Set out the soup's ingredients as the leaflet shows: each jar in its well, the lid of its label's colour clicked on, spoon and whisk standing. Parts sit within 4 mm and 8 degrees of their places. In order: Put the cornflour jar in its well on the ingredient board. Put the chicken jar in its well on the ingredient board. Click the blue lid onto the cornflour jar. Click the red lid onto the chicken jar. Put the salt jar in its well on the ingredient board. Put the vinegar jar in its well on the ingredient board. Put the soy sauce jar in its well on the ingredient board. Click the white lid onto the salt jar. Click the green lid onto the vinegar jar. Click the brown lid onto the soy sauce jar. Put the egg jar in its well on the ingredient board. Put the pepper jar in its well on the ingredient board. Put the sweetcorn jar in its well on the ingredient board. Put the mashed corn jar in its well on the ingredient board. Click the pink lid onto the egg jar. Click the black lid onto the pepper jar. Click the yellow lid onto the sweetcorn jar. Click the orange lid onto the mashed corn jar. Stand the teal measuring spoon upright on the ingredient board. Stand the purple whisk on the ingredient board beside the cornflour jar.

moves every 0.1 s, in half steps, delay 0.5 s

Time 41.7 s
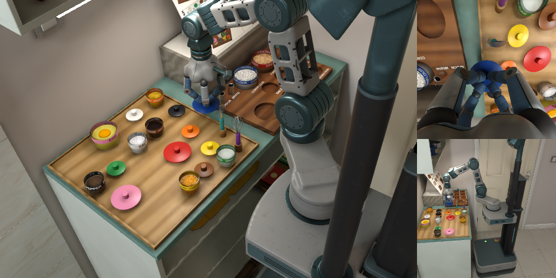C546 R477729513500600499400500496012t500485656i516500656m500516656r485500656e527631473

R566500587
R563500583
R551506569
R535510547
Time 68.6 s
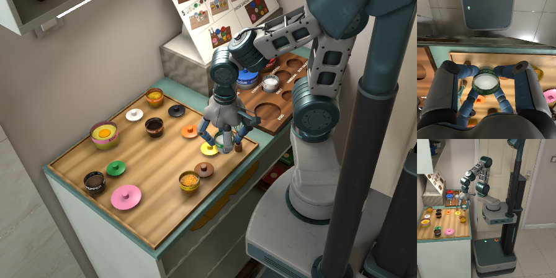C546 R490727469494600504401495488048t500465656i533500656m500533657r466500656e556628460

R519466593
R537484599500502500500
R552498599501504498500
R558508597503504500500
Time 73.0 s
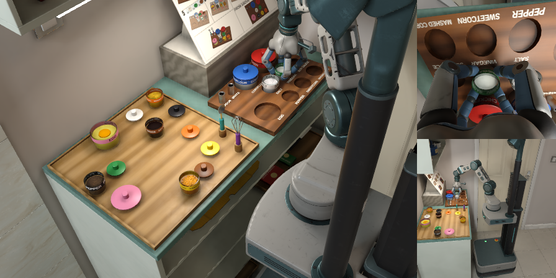C546 R542745562494600505400495497051t500464656i535500656m500534656r464500657e560645498

R482426487t500499501i502500501
R458448470498498499500
R432474451498496499500i501500500
R416492439498494499500i501500500
R409498434498494499500
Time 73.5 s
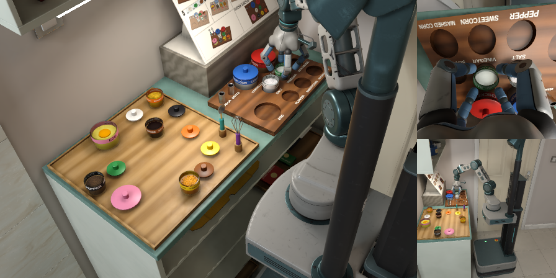C546 R542739562495600505400495497065t500457656i541500656m500541657r458500657e560643496

R408500433498492499500
R408500433498492499500
R406500435497492498500e468496479
R405500436497492498500
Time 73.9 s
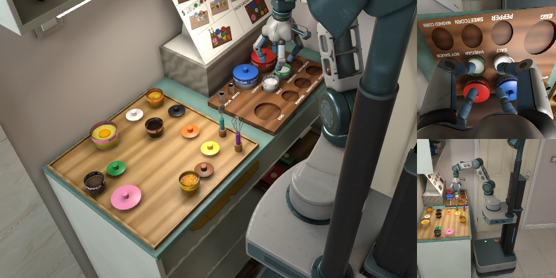C546 R536729558495600504400495496068t500456657i543500657m500543657r457500658e557638489

R406500439498490499500
R403500440498490499500
R402500441497490498500
R401500446497490498500
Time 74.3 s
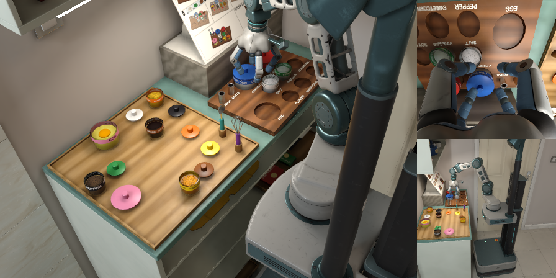C546 R514728542496600504401496490068t500456657i543500657m500543657r457500658e550634482

R399500449498492499500
R398500451497492500500
R398500451497492500500
R397500455498492499500
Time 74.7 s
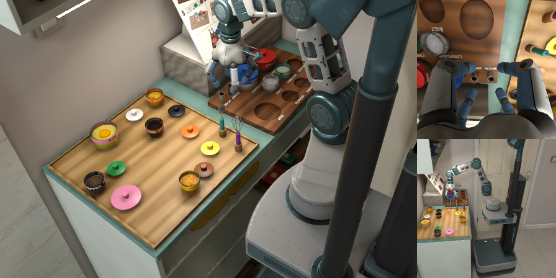C546 R494728529497600503401498484068t500456657i543500657m500543657r457500658e541634479

R396500457500492500500
R394500458500492500500
R397502458500494500500e426528496
R407506462500494500500
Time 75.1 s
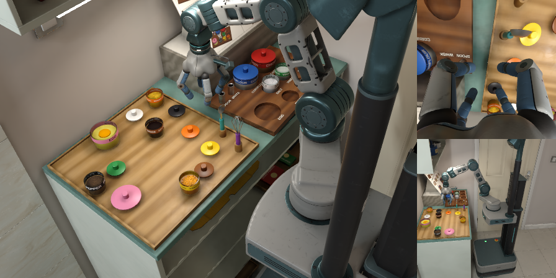C546 R476728519499600501402499479068t500456657i543500657m500543657r457500658e528635478

R434518472
R460528483
R485522494
hold
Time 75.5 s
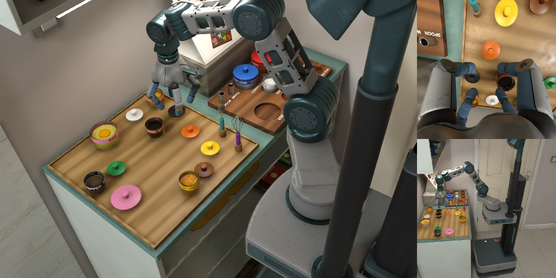C546 R451728508500600500404500472068t500456657i543500657m500543657r457500658e512639477

R500500500
hold
hold
R500518500
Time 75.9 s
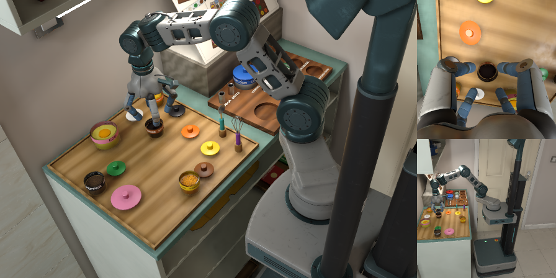C546 R436731502500600500405500470068t500456657i543500657m500543657r457500658e500644477

R500536500
R500546500
R500544500
R500536500
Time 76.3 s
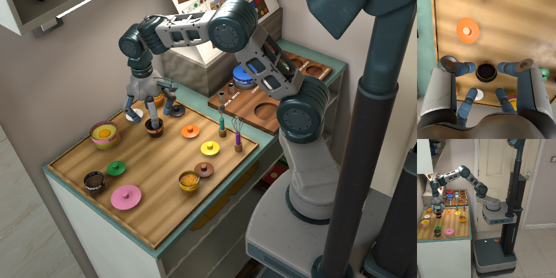C546 R436732502500600500405500470068t500456657i543500657m500543657r457500658e500644477

R500526500
R500512500500500500500
hold
hold
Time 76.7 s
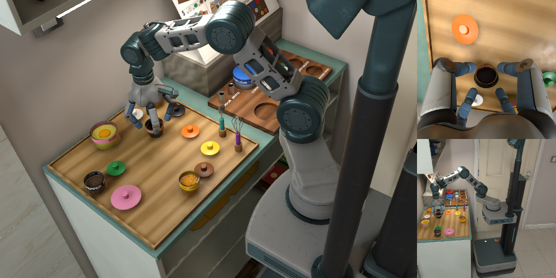C546 R436740502500600500405500470068t500456657i543500657m500543657r457500658e498646477

Rt500506500i495500500m500494500r506500500
Rt500503499i497500499m500496499r504500499
Rt500512497i482500495m500482495r518500495
Rt500504500i496500500m500495500r505500500
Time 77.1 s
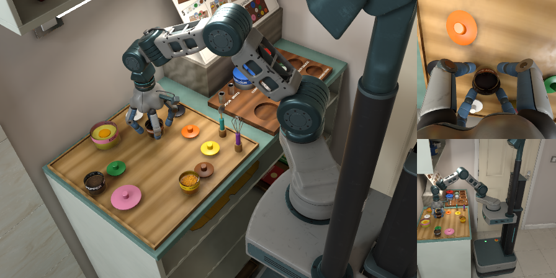C546 R436744502500600500405500470068t500456657i543500657m500543657r457500658e496648478

Ri498500501m500498501r499500501
Rt500507498i489500497m500489496r512500496
R500502500t500518492i472500488m500472487r529500487
Rt500526488i461500479m500461478r541500478
R502496501r539500479
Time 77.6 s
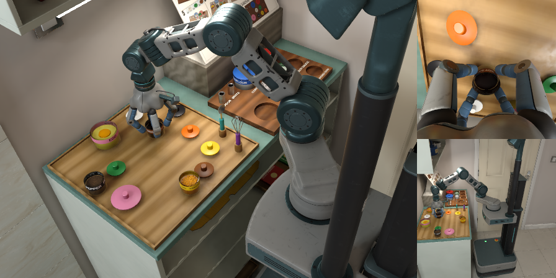C546 R436744502500600500405500470052t500464656i536500656m500535656r465500656e496648478

R503478502t500524489
R508456503
R522434511
R540422519
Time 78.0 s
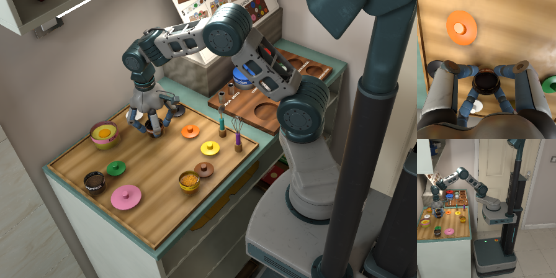C546 R436744502500600500405500470049t500465656i534500656m500534656r466500656e496648478

R567428531
R585444539498498499500
R594464544
R598476546500498500500
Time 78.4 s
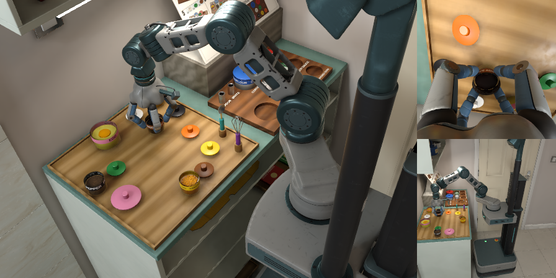C546 R436740502500600500405500470049t500466656i534500656m500533656r466500656e498646478

R599482547
R600484550500498500500
R597488553500498497500e563496508
R596492555500498497500
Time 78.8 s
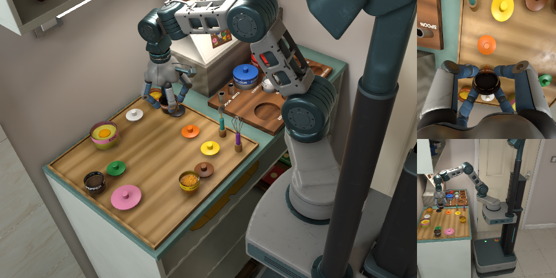C546 R452725509500600500405500469049t500466656i534500656m500533656r466500656e511639477

R597494558500498500500
R597496558500498500500
R594498561
R593502562501498498500
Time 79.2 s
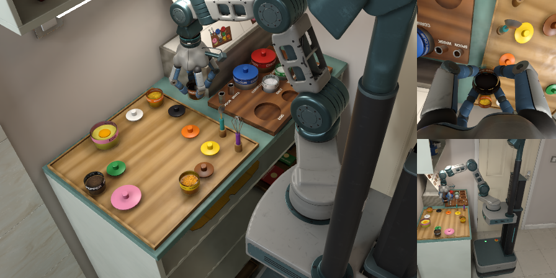C546 R472721520499600500405499468049t500466656i534500656m500533656r466500656e526635478

R590506563
R589506564500498500500
R588508566500498500500
R588510569501498498500
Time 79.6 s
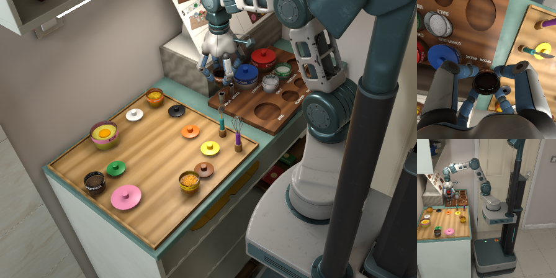C546 R490720530499600499406499466049t500466656i534500656m500533656r466500656e538635480

R587510568501498498500
R587510568500498500500
R588510569e534532542
R588512569503498500500
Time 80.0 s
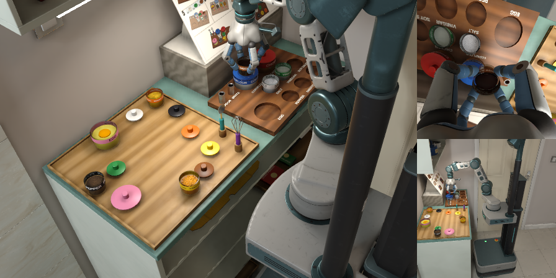C546 R512722546499600499406499465048t500466656i534500656m500533656r466500656e546636485

R588514566
R582520564501498498500
R571536556
R553552543
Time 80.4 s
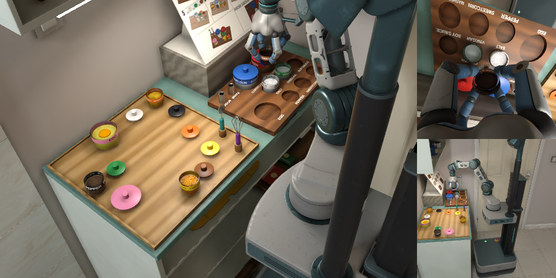C546 R528724558500600499407499463048t500466656i534500656m500533656r466500656e551640493

R530554524
R512546511
R500526503
hold
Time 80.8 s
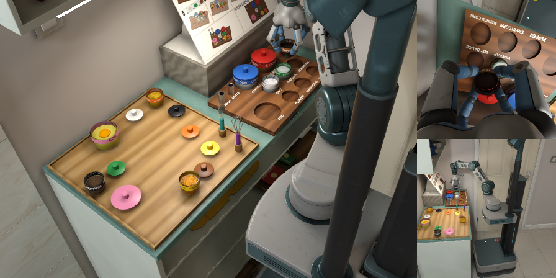C546 R548728574500600499408499462048t500466656i534500656m500533656r466500656e557648503

R498498499
hold
hold
R498506499
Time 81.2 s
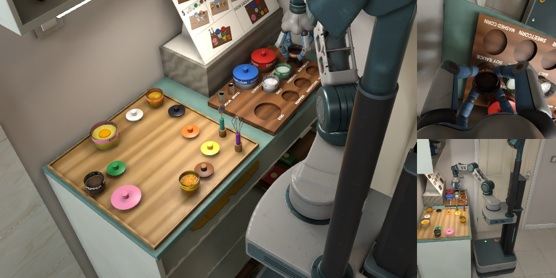C546 R554738579500600499408500462048t500466656i534500656m500533656r466500656e560655510

R498512499
R500518500
R500518500
R500520500
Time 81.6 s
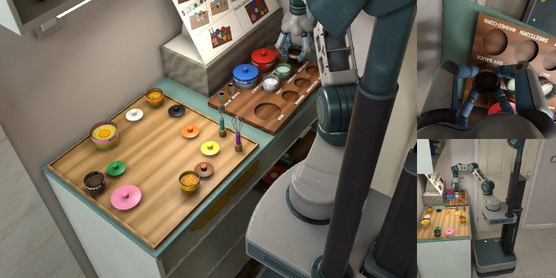C546 R554739579500600499408500462048t500466656i534500656m500533656r466500656e560655510

R500520500t500523490i462501479r538501479
R500512500
R500504500
hold
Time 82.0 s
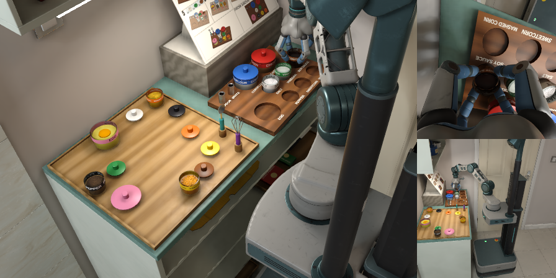C546 R554741579500600499408500462048t500466656i534500656m500533656r466500656e560655510

R500504500500500500500
hold
Rt500512496i479501492m500480492r521501492
R500502500t500499500i499500500m500499500r499500500
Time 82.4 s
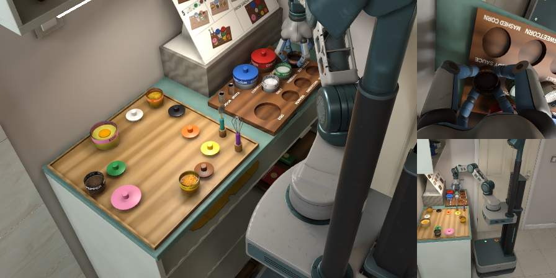C546 R554744579500600499408500462048t500466656i534500656m500533656r466500656e560657511

Rt500498500i502500500m500502500r498500500
R500500500t500496500i504500500m500504500r496500500
R500486500t500497500i504500500m500504500r497500500
R500462500
R494434495t500498500i503500500m500504500r497500500
R482412487t500497501i503500501m500504501r496500501
R464410471t500497501i503500501r496500501e490464466
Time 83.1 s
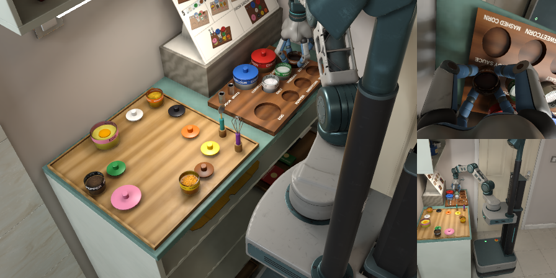C546 R554744579500600500408500462053t500464656i536500656m500535656r464500656e560656511

R442426453500502500500i503500501m500503501
R426448442499504502500
R415464436497504500500t500499500r499500500
R412476434497504500500r499500500
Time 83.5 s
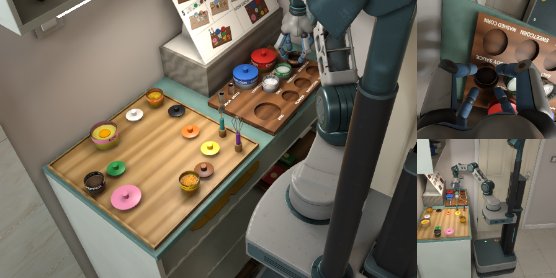C546 R554737578500600500408500462060t500460656i540500656m500539656r461500656e560654509

R412478431498506499500
R412478431500506500500
R412478431499506502500
R412480431497506500500
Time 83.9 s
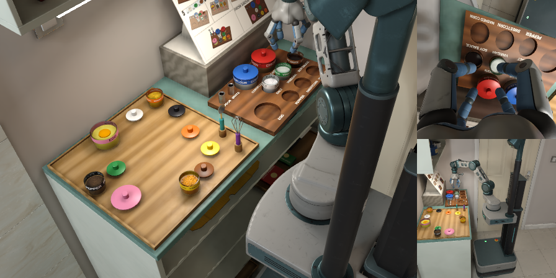C546 R545722571500600501407500463066t500458657i542500657m500542657r458500657e557645500

R413480432497506500500
R409480434497506500500
R408482436499506502500e474494478
R405488441500506500500
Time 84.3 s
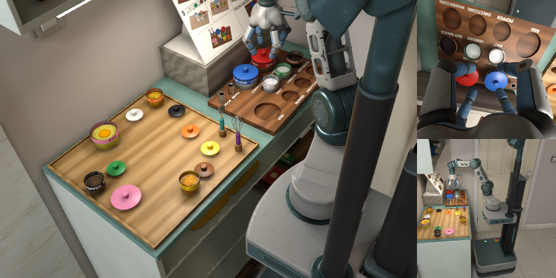C546 R524716556500600501406500467067t500457657i543500658m500543657r457500657e550638489

R404492445500506500500
R398498453497506500500
R394506458499506502500
R393512467500506500500
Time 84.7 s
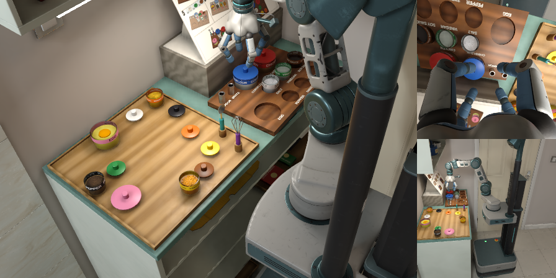C546 R508713543500600500404500471067t500457657i543500658m500543657r457500657e544634482

R393518474500506500500
R391524483500506500500
R394530490499506502500
R393534494500504503500
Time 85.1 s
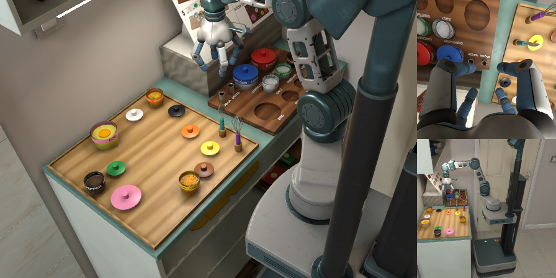C546 R488710531500600500403500475067t500457657i543500658m500543657r457500657e535634479

R392536499502504501500
R393538501502504501500
R393538501502504501500e412558513
R397540502502504501500
